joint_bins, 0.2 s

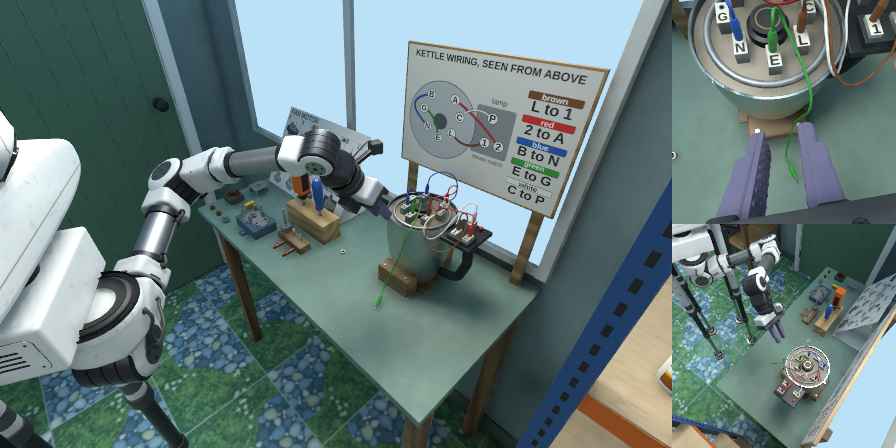R joints -80 103 66 113 97 82 113, 750 176 265, 58 13 -80, 44 -88 17, 22. Torso joints 560. Base. Camera 503 -428 726, 19 78 -60, 96 -27 -5

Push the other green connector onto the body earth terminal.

128 119 132 124 110 133 131 51 128 128 128 128
